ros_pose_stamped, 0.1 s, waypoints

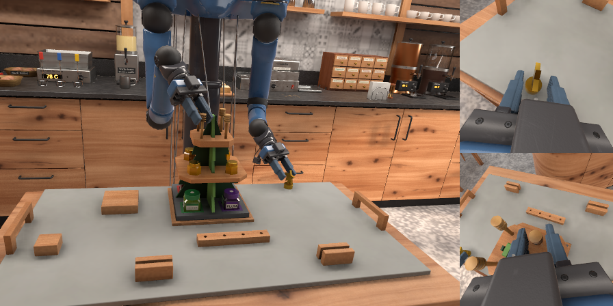R 572 -105 301, 68 39 -62, 50 -86 0, 31. L 428 235 60, 78 30 -54, 36 -93 0, 40. Base. Camera 1493 -255 541, -91 23 -34, 22 97 8
right_pose: {position: {x: 0.5724, y: -0.1051, z: 0.3013}, orientation: {x: -0.869, y: -0.234, z: -0.421, w: 0.113}}
right_gripper: {position: 0.0306}
left_pose: {position: {x: 0.4277, y: 0.2349, z: 0.0601}, orientation: {x: -0.863, y: -0.161, z: -0.471, w: 0.088}}
left_gripper: {position: 0.0402}
base: {forward: 0.0000, left: 0.0000, turn_left: 0.000}

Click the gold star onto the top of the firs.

right_pose: {position: {x: 0.5717, y: -0.1052, z: 0.3016}, orientation: {x: -0.868, y: -0.239, z: -0.421, w: 0.110}}
left_pose: {position: {x: 0.4334, y: 0.2377, z: 0.0558}, orientation: {x: -0.863, y: -0.161, z: -0.471, w: 0.087}}
base: {forward: 0.0002, left: -0.0001, turn_left: 0.000}
